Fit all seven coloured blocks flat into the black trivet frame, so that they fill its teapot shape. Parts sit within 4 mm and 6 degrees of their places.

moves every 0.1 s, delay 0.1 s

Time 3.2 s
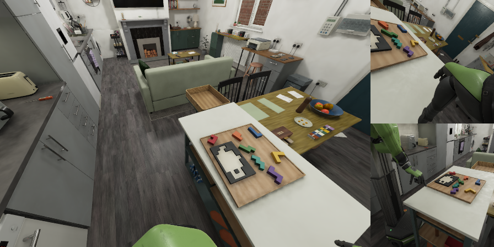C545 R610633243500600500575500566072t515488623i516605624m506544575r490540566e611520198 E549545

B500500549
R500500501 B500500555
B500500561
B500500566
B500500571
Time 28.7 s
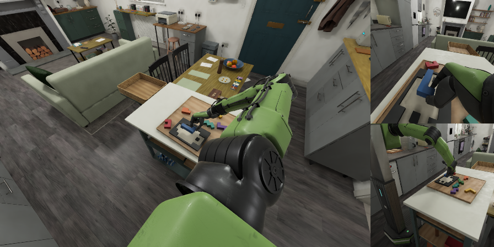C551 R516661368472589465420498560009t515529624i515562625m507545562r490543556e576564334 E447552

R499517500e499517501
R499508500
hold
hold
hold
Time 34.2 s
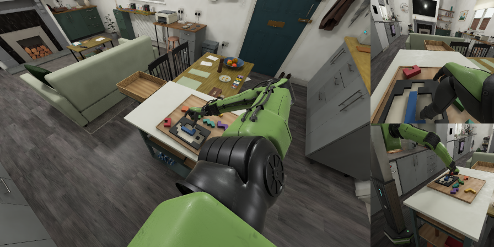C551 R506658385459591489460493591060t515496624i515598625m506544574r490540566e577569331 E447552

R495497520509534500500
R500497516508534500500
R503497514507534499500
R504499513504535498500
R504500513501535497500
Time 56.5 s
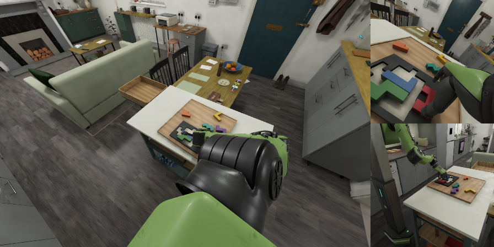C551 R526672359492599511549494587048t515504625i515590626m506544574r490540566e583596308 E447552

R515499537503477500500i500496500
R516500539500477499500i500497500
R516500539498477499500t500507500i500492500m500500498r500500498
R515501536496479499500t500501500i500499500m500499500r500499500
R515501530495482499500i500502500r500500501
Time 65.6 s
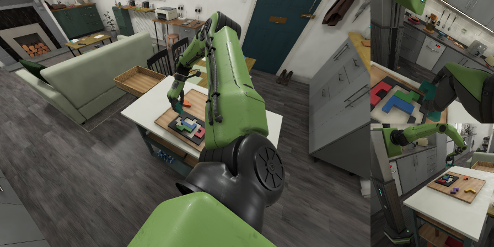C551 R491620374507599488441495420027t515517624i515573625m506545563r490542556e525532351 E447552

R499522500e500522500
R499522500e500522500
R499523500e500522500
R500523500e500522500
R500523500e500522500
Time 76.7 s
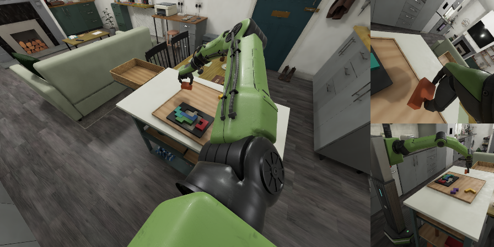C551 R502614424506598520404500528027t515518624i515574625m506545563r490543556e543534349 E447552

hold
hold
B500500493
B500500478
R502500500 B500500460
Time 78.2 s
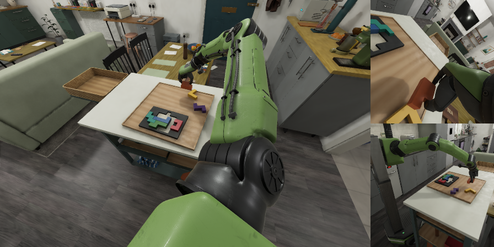C551 R502614424506598520404500528027t515518624i515574625m506545563r490543556e543534349 E447552

hold
R491504493500500501500
R482508486500500503500
R474511479501501504500
R469512473501501505500
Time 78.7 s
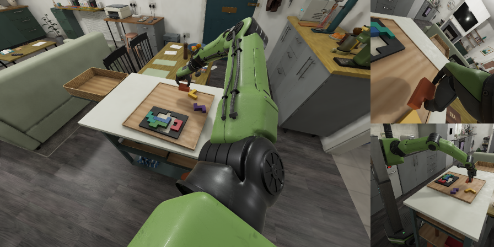C551 R495617419502598520404496528027t515518624i515574625m506545563r490543556e544533349 E447552

R465511466501501505500
R463508462501502506500
R463504460502502506500
R465500458502502505500
R468497455502502505500
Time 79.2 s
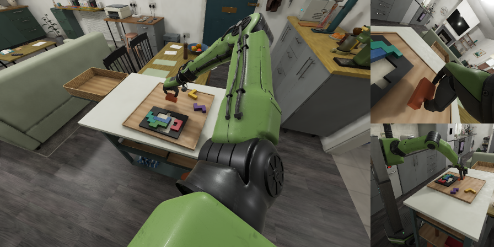C551 R475621399494597523406486531027t515518624i515574625m506545563r490543556e545530347 E447552

R473497453501502504500t502514497
R480499455501502503500
R487500460501503501500
R494504470501502500500
R500507479500501499500
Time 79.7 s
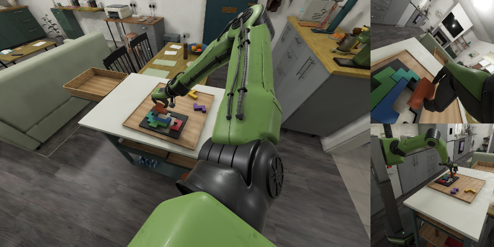C551 R466621377491596526408482535026t515518624i515574625m506545563r490543556e544527347 E447552

R502506489
hold
hold
hold
hold
R501501500
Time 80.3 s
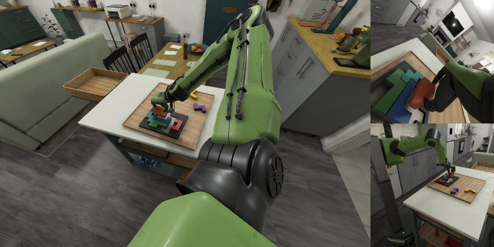C551 R466623374492596526408483536026t515518624i515574625m506545563r490543556e544528347 E447552

R502503500500500499500
R502505501
R501505501498500498500
R500505501496499498500
R499505501496499498500
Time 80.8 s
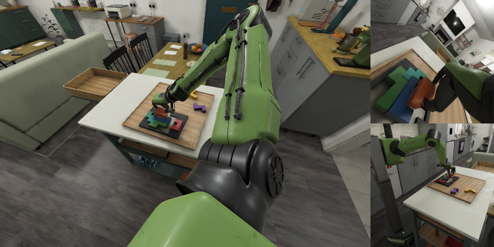C551 R467625375494597523408486536026t515518624i515574625m506545563r490543556e542527348 E447552

R499506501497500498500
R499506501497500497500
R499505501497500497500
R499505500498500497500
R499505500499500497500
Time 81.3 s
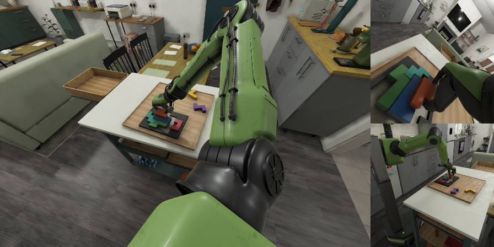C551 R467628375499598518407492536026t515518624i515574625m506545563r490543556e535525348 E447552

R499505500499500497500
R499506500499500497500
R499505500499500497500
R499505500500500497500
R499505500500500497500
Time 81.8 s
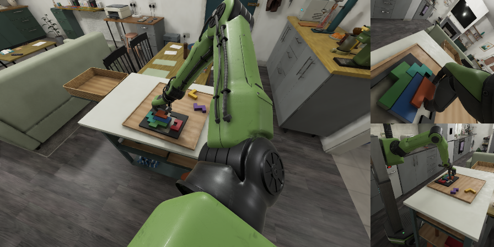C551 R467631375504599516407498536026t515518624i515574625m506545563r490543556e528524349 E447552

R499505500500500497500
R499503499
R500500500500500500500
Rt500514498
hold
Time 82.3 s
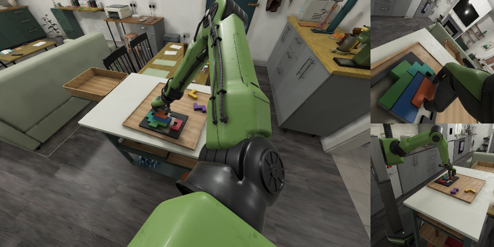C551 R466632375506598517407500536027t515517624i515573625m506545563r490543556e526524349 E447552

R500500499
hold
hold
Ri501488498
Rt500507499i500494499
R500501499t500499500i501500500
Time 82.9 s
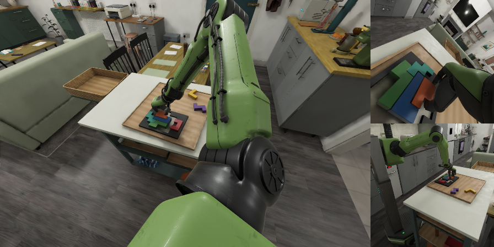C551 R466632375506598517407500536027t515517624i515573625m506545563r490543556e526524349 E447552

Rt500498500i500501500
Rt500497500i500503500
R500500500499500500500t500497500i500504500
R500499500500500501500t500495500i500508500m500499503r500499503
R501490500502500505500t500497500i500509500m500499506r500498506
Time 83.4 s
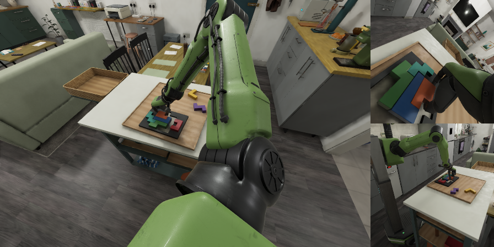C551 R467632375506599516407500536032t515513624i515577625m506545563r490543556e527524349 E447552

R502482500503499509500i500505500m500500507r500497507
R502485500503499507500i500501500m500500506r500499506
Rm500500506r500500504
Rr500500503
hold
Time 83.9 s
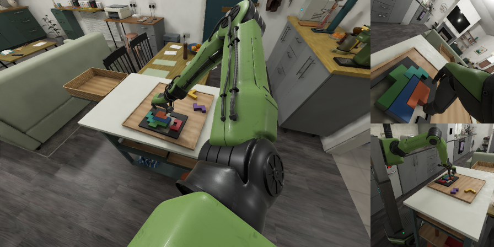C551 R467627375497598520407490535037t515511624i515583625m506544572r490541565e537526348 E447552

R499499501t500496500i500504500
R500493510499501502500t500488500i500512500
R500489522497502504500t500486500i500515500
R507490534494503505500i500511500
R517493542492505505500
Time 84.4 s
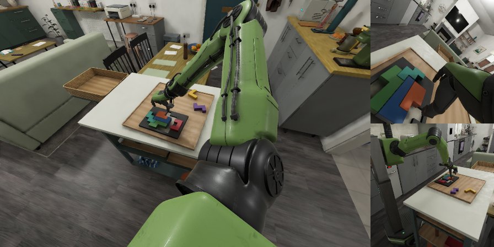C551 R467624381494598517408488537055t514499624i515595625m506544574r490540566e540527348 E447552

R529499546491506504500
R537503544490507502500
R542504541490508501500
R545502537491509500500
R548502533492509499500
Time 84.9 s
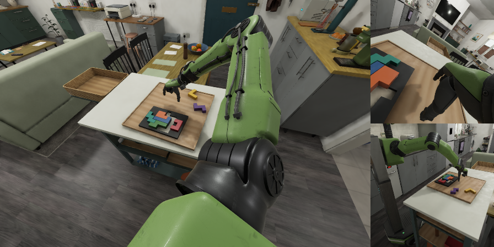C551 R485624404490599500414491551060t514496624i515598625m506544574r490540566e547535348 E447552

R550501529493509499500
R547503524494509498500
R541504517495509497500
R532506511497507497500
R523506506498505498500
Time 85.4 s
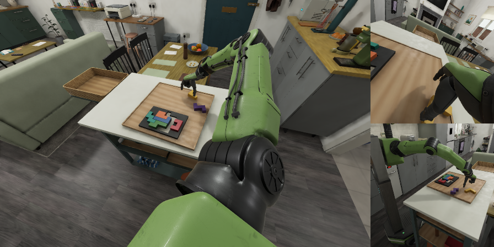C551 R509625416491599490424500564060t514496624i515598625m506544574r490540566e550541348 E447552

R513504503
hold
hold
hold
hold
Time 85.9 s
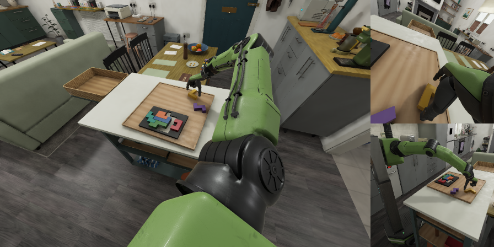C551 R514627417492599489426502567060t515496624i515598625m506544574r490540566e551542348 E447552

hold
R500507499502500499500
R500513499505501497500
R500516499506501496500
R499514499506500496500
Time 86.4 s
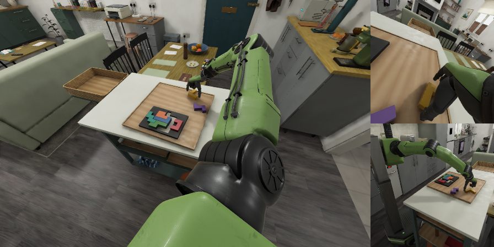C551 R514630417495600494426501567060t515496624i515598625m506544574r490540566e551542348 E447552

R499509499504500497500
hold
hold
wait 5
Rt500510500i500491500
Rt500513500i500488500
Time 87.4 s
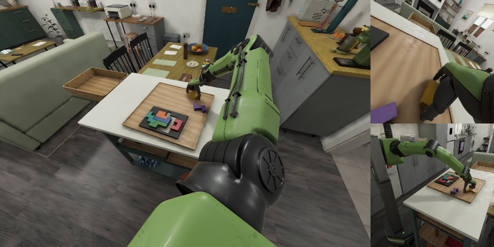C551 R514634417498600498426500568057t515498624i515596625m506544574r490540566e551543348 E447552

Rt500513500i500488500
Rt500502500i500499500
Rt500506500i500494500m500500499r500500499
Rt501511500i501489500m500500497r500500497
Rt501515500i501486500
Rm500500497r500500497
Rt501515499i501485499m500500497r500500497
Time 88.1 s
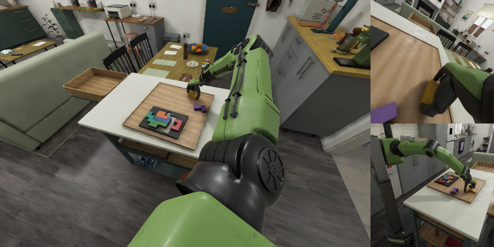C551 R514634417498600498426500568043t515508624i515587625m506544571r490540563e551543348 E447552

Rm500500497
Rm500500497r500500497
hold
Rt500515499m500500497r500501497
R500493500498499502500
R501481501496497507500
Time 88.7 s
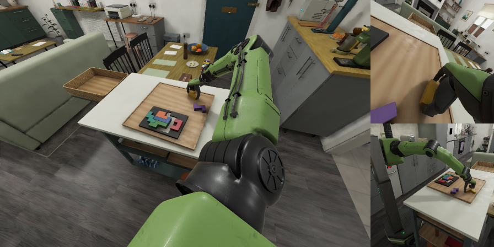C551 R514633417498600498426500567043t515507624i515587625m506544566r490541558e551543348 E447552

R496473496496491508500m500501497r500501498
R486473486497481506500
R477479475499472503500
R472486466500467501500t501515499r500501499
R471493459501464500500
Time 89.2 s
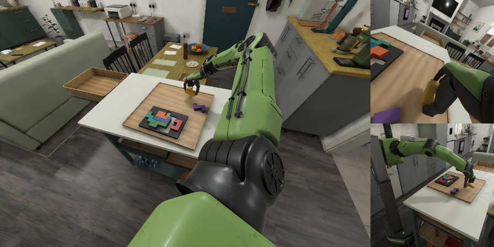C551 R507622410491599490409496540043t514507624i515587625m506545563r490542556e552540347 E447552

R472496455501463501500
R473498453501463501500
R474499452500463501500
R475500451500464501500
R476500451500464501500
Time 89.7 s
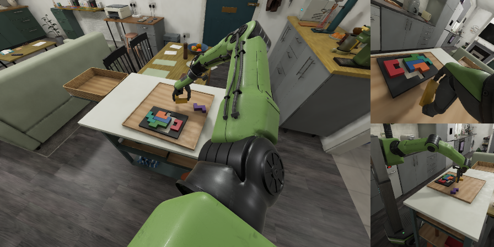C551 R493620386498599488404494473043t515507624i515587625m506545563r490543555e542533349 E447552

R477501451501464501500
R478502451501463502500
R482503454500465502500
R485505459500469501500
R489507466500475501500
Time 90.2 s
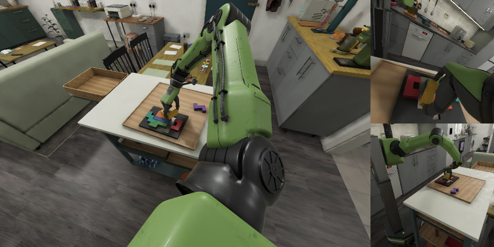C551 R482622360503599490442494419043t515507624i515587625m506545563r490543555e523525349 E447552

R493508474500481501500
R497506483500488501500
hold
hold
hold
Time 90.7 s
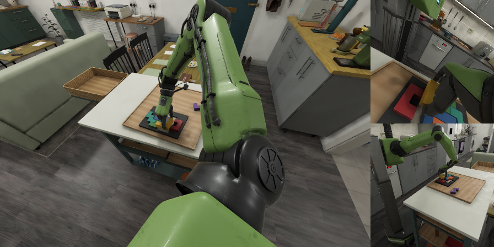C551 R479625351504600491464493407043t515507624i515587625m506545563r490543555e516524348 E447552

hold
hold
R500500500
R499501500501501501500
R499503501502501502500
R499504500
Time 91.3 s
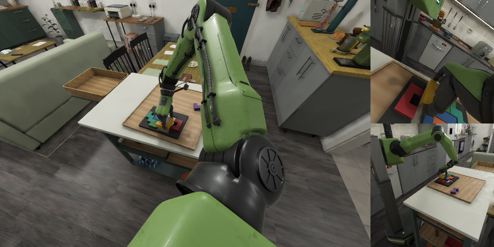C551 R479625351503600492463494407043t515507624i515587625m506545563r490543555e517524348 E447552

R499505500502500500500
R499505499502500500500
R500505499
R500505500501500500500
R500504500501499500500
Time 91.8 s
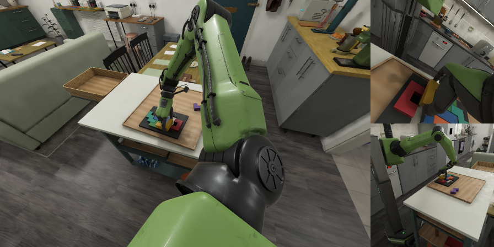C551 R479628351502600495462496407043t515507624i515587625m506545563r490543555e516524349 E447552

R499503500501499500500
R499503500502499500500
R499504500
R500505500502500500500
R500505499
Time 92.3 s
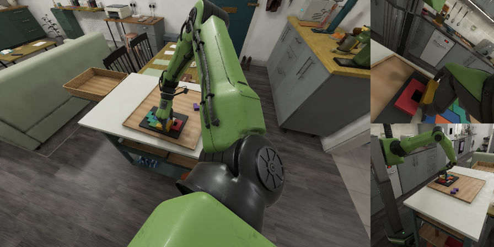C551 R478630351502600498464499407043t515507624i515587625m506545563r490543555e515525349 E447552

R500505499502500500500
R500505499
hold
hold
Rt501514499i500487500
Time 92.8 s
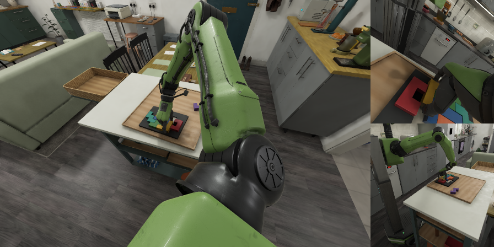C551 R478632351502600500464501407043t515507624i515587625m506545563r490543555e514525349 E447552

Rt500506500i500494500
R499501500t500499500i500501500
Rt500498500i500502500
Rt500497500i500503500
R499499500t500497500i500504500
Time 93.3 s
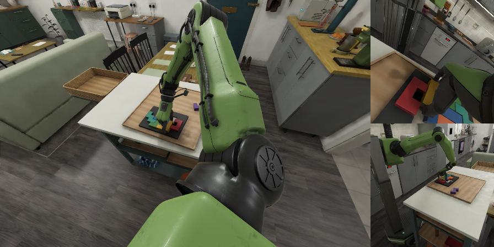C551 R478632351502600500464501407046t515505624i515588625m506545563r490543555e514525349 E447552

R499490501497500500500t500494500i500507500m500499504r500499503
R500481501495500500500m500498507r500498506
R500485501496500500500i500502500m500499508r500498508
Rt500499500m500500506r500498506
Rm500500505r500499505
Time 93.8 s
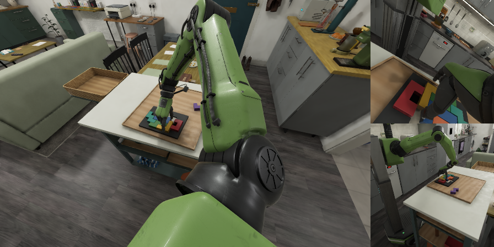C551 R478627351502600495464496407055t515499624i515595625m506543570r490541562e515524349 E447552

Rm500500503r500500503
hold
hold
R504494510498507500500t500509500i500490500m500500501
R509488522497514499500t500513500i500487500
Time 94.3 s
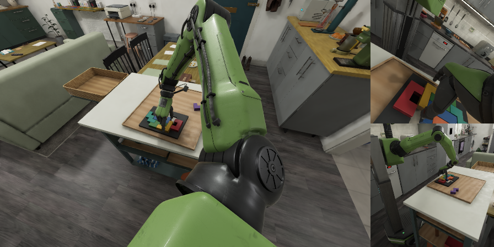C551 R478626351502600494463496407054t515499624i515594625m506543574r490540566e517524349 E447552

R518490534496521498500t500512500i500487500
R527495541496526498500t500511500i500488500
R535500544496530497500t500509500i500495500
R540503545497531496500t500503500i500495500
R542502545497532496500t500502500
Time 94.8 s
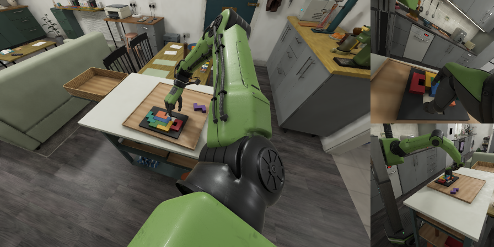C551 R492623371501599486425492434028t515517624i515576625m506543574r490540566e537533350 E447552

R543500543498531496500t500502500
R541501538499528496500t501503500i501496500m500500499
R536504532500525496500t500502500i500499500m499500500
R528506523501520497500t500504500i500496500m500500499
R520507515501514498500t500501500i500501500m500500501
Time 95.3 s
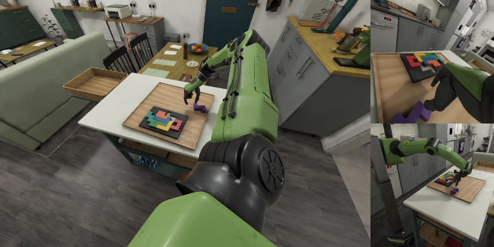C551 R513624391499598483402496481024t515519624i515573625m506543574r490540566e550542348 E447552

R511505507501507499500
Rt500499500i500502500
hold
hold
R499500500500500500500m500500499
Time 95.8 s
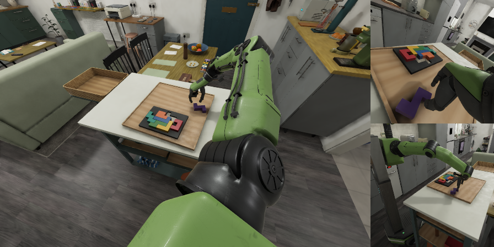C551 R517626394499599483401497490024t515520624i515574625m506543575r490540566e552543348 E447552

R500500500
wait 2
R499507499502500499500
R499513499503500498500
R500516499504501498500
R499515500504501498500
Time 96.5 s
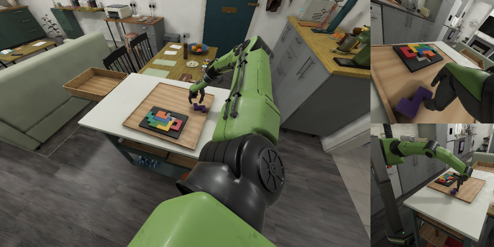C551 R517630394500599486400499491024t515520624i515574625m506543574r490540566e552544348 E447552

R500509500503500499500
R500503500
hold
hold
Rt500504500i500496500
Rt500512500i500489500
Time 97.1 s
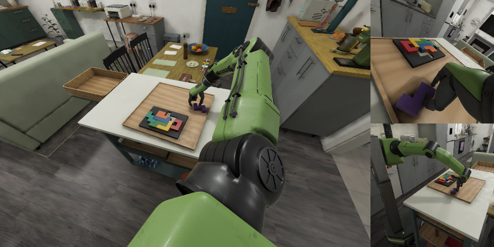C551 R517633394501599490400500491024t515520624i515574625m506543574r490540566e552544348 E447552

Rt500512500i500489500
Rt500511500i500488500
Rt500503499i500496499
Rt501507497i501492497m500500498r500500498
Rt501512495i502488495m500500497r500500497
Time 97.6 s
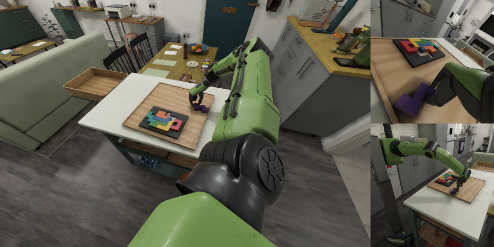C551 R517633394501599490400500491009t515529625i515564626m506543574r490540566e552544348 E447552

Rm500500497
Rt501513497m500500497r500500497
Ri502489497m500500497r500500497
Rm500500497
Rm500500497r500500497
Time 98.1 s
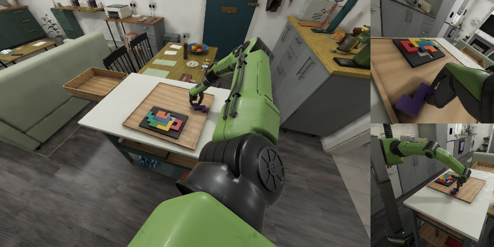C551 R517633394501599490400500491008t515531624i516563625m507543569r490540561e552544348 E447552

hold
Ri501488496m500500497r500501497
R499496500e500497500
R499493500m500500497r500501498e500493500
R500492499e500492500
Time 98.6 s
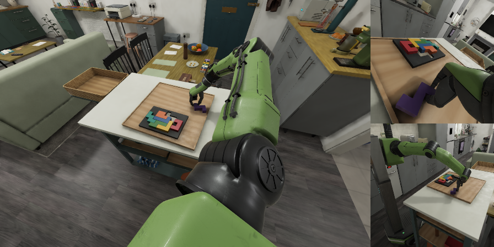C551 R517633394501599490400500491008t515531624i515563625m507544565r490541557e552544348 E447552

hold
Rm500501499r500501499
hold
hold
hold
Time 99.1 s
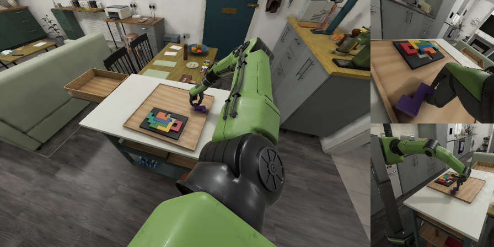C551 R517633394501599489400500491008t515531624i515563625m507544563r490542556e552544348 E447552

R500488501498499502500
R498478501495499504500
R485477498494503503500
R469482495493507501500
R456491490493512499500
